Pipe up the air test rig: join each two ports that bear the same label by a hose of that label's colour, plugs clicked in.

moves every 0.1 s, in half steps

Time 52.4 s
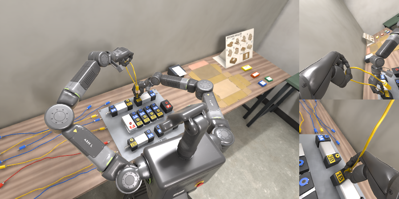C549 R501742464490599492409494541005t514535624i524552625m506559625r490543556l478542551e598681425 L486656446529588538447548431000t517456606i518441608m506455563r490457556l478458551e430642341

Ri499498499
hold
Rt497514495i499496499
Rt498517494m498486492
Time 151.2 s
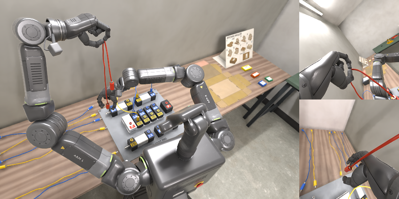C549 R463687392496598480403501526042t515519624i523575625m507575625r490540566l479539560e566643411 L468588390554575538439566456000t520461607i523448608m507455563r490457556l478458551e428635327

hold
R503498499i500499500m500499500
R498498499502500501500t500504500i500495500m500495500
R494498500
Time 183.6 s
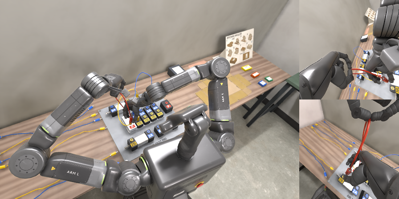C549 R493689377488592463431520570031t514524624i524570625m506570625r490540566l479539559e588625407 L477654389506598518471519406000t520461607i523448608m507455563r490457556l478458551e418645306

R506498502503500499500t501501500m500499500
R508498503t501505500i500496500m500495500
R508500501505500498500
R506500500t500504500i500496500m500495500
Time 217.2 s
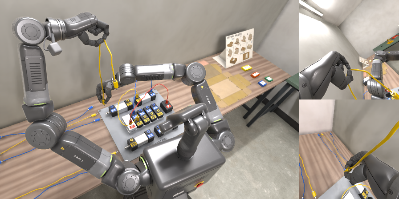C549 R457680397489597477413502550008t516534624i524556625m506558625r490540559l479540554e563634405 L468588390554575539439566456000t518462607i519447608m507455563r490457556l478458551e428634326

hold
hold
R523500506502496501500r500501499l500501499 L520500505497496503500
R546502514502494501500 L537504511494492504500
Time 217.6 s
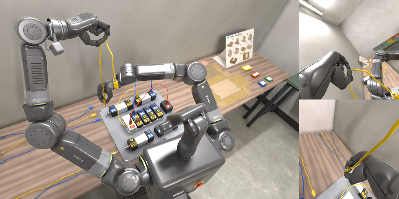C549 R460680398489597478412501548008t516534624i524556625m506558625r490541557l478540552e565634405 L470588391552576538439565454000t518462607i519447608m507455563r490457556l478458551e428634326

R572502525503492503500 L557508518492488506500
R589504531505492504500r499501499l500501499e585500530 L571512522491486507500
R598504536508490503500e593502526 L577514522490484509500
R598504534508488503500e596510523 L577514522489482509500
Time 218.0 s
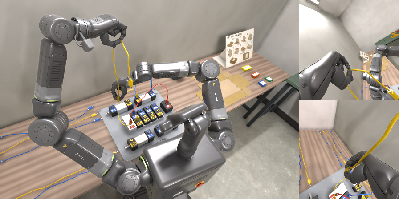C549 R478681405488597481409497542008t516534624i524556625m506558625r490542556l478542551e582634412 L484591396544582538441558443000t518462607i519447608m507455563r490457556l478458551e430631326

R598506534506488502500e597518521 L572514523489482509500
R596508535506490502500 L572514525489484509500
R598508536508490503500 L574516526489484509500e533464507
R596512533508490503500 L576522524489482509500
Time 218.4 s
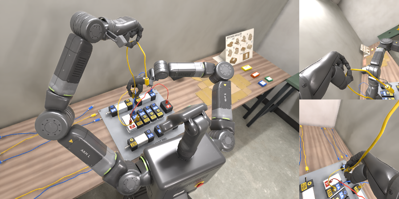C549 R497683413487598485407493535008t516534624i524556625m506558625r490542556l478542551e603639416 L498596402534587535446549432000t518462607i519447608m507455563r490457556l478458551e436625328

R593524532506490502500 L571532521490482509500
R585538530506490502500 L562546517490482509500
R565558525504492501500e566544500 L542566514489484509500
R547574518504494501500e547540499 L525582507489484509500
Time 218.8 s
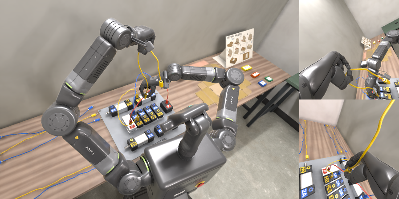C549 R514693420486598487405490529008t516534624i524556625m506558625r490542556l478542551e620649417 L509607406524592531452539422000t518462607i519447608m507455563r490457556l478458551e441621330

R526588509503496499500 L504594499489484509500e481510481
R514594503 L490602492491482507500e475514474
R504594499 L481602489491484507500e471518475
R501592498 L479602488489484509500e474518478
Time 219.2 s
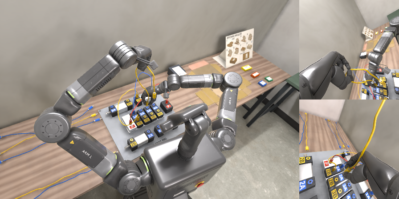C549 R516713421487598488404490528008t516534624i524556625m506558625r490542556l478542551e624657418 L507629405515595527460531414000t518462607i519447608m507455563r490457556l478458551e436623325

R499590497 L479600488489484509500e479516482
R501586498t499513496i499493498r500501499 L481594489489486507500e482516485
R501574498 L484578490492488506500
R501558498 L488562492494490506500
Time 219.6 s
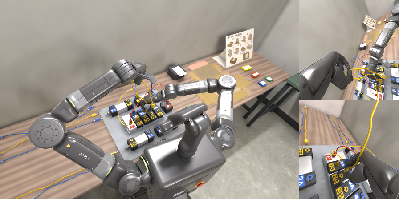C549 R516731421487598488404491528008t515533624i524555625m506558625r490543556l478542551e622665421 L502648403508597521468523408000t518462607i519447608m507455563r490457556l478458551e432627322

R501542498 L490546492494492504500
R503532499 L494534494494494504500
R501516498 L497518497
R501504498
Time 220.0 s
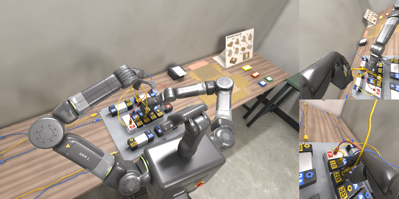C549 R516737421487598488404490528008t515533624i524555625m506558625r490543556l478542551e621669421 L501655402505598518471519406000t518462607i519447608m507455563r490457556l478458551e431628322

hold
L501498496
hold
hold
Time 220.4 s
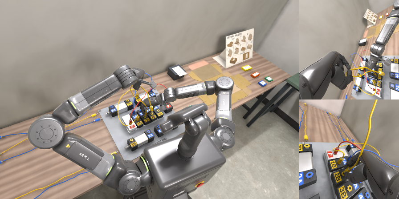C549 R516737421487598488404490528008t515533624i524555625m506558625r490543556l478542551e621669421 L501655402505598518471519406000t518462607i519447608m507455563r490457556l478458551e431628321

hold
R498496499
hold
hold
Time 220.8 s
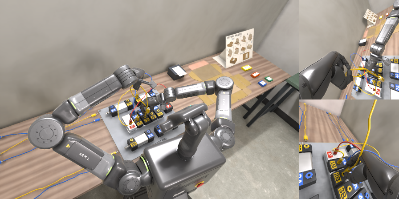C549 R516737421487598488404490528008t515533624i524555625m506558625r490543556l478542551e621669422 L501655402505598518471519406000t518462607i519447608m507455563r490457556l478458551e431628321

hold
R501504498
R501508498
R501510498
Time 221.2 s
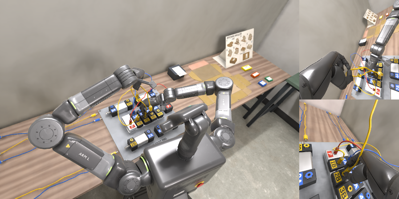C549 R516738421487598488404490528008t515533624i524555625m506558625r490543556l478542551e621669422 L501655402505598518471519406000t518462607i519447608m507455563r490457556l478458551e431628321

R501508498
R501510498
R503510497
Rt501515495m499492497
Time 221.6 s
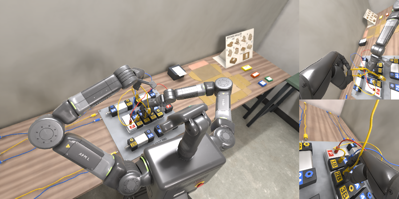C549 R516740421486598488404490528008t515533624i524554625m506558625r490543556l478542551e620671422 L501655402505598518471519406000t518462607i519447608m507455563r490457556l478458551e431628321

Rt501517494i498493497m499491496
Rt501519493i497492497m499490496
Rt501519493i497492496m500489495
hold
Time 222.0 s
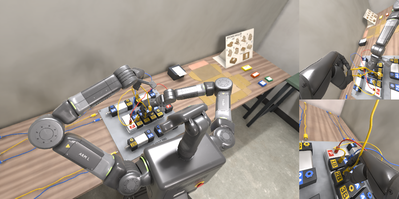C549 R516740421486598488404490528007t515535624i524555625m505558625r490543556l478542551e621671422 L501655402505598518471519406000t518462607i519447608m507455563r490457556l478458551e431628321

R501504498i498491496
R503510499
R503516499
R504520499
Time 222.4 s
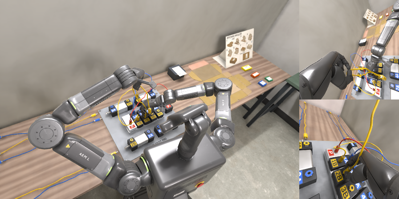C549 R516741421486598488404490528007t515535623i524555625m506558625r490543556l478542551e621672422 L501655402505598518471519406000t518462607i519447608m507455563r490457556l478458551e431628321

R505522498
R505526498499500497500 L500498500
R504530499
R504524499
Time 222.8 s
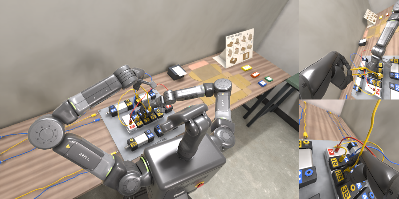C549 R516742421486598488404489528006t516535623i524555625m506559625r490543556l478542551e620673422 L501654402505598518471519406000t518462607i519447608m507455563r490457556l478458551e431628322

Rt502519493m500490496
hold
hold
hold
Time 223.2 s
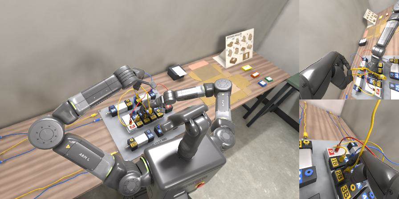C549 R516742421486598488404489528006t516535623i524555625m506559625r490543556l478542551e621673422 L501655402505598518471519406000t518462607i519447608m507455563r490457556l478458551e431628322

hold
L497500503
L496500505
hold
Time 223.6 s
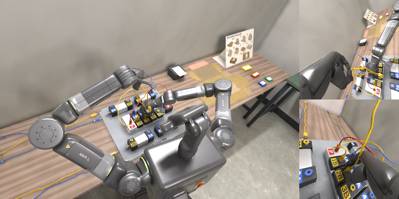C549 R516742421486598488404489528006t516535623i524555625m506559625r490543556l478542551e621673422 L501655402505598519471519406000t518462607i519447608m507455563r490457556l478458551e431628322

hold
hold
hold
hold
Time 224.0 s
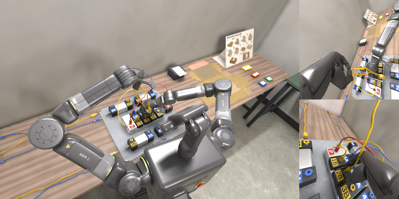C549 R516742421486598488404489528006t516535623i524555625m506559625r490543556l478542551e621673422 L501655402505598518471519406000t518462607i519447608m507455563r490457556l478458551e431628322

R503514497
R501508498e493494502
R499502497
R499496497
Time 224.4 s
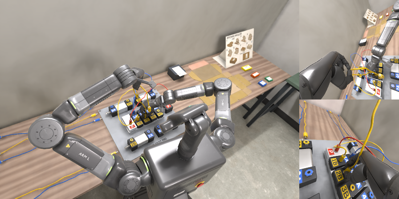C549 R516742421487598488404491528007t516535623i524555625m506559625r490543556l478542551e620671422 L501655402505598518471519406000t518462607i519447608m507455563r490457556l478458551e431628322

R499496497
hold
hold
hold
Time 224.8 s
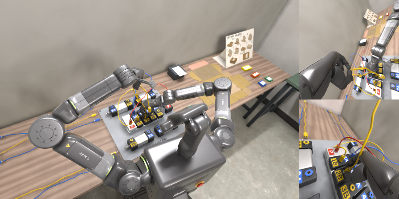C549 R516742421487598488404491528007t516535623i524555625m506559625r490543556l478542551e620671422 L501655403505598518471519406000t518462607i519447608m507455563r490457556l478458551e431628322

Rt501517494
Rt501513495i498493497m500492496
Rt501512496i498493498m500493497
Rt500507498i499497499m500496499
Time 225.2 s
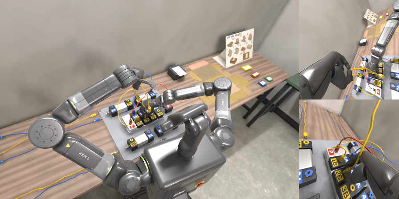C549 R516742421487598488404491528008t516534624i524555625m506559625r490543556l478542551e620671422 L501655403505598518471519406000t518462607i519447608m507455563r490457556l478458551e431628322

R501498498t500501500i501500500m500500501
Rt500499500i500501500m500501500
Ri500502500m500502500
Rt500499500i499502500
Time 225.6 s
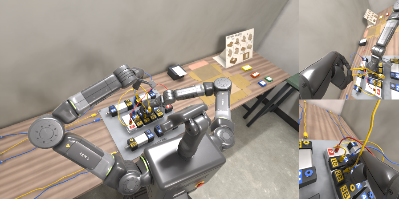C549 R516742421487598488404491528011t516532624i524557625m506561625r490543556l478542551e620671422 L501655403505598518471519406000t518462607i519447608m507455563r490457556l478458551e431628322

Rt500498500i500503500m500503500
R503490503t500491500i500512500m500509500r500499504l500499503
R506472513t500491500i501514499m500510499r500499503
R512454521t500495501i499509500m500505500r500498506l501498506
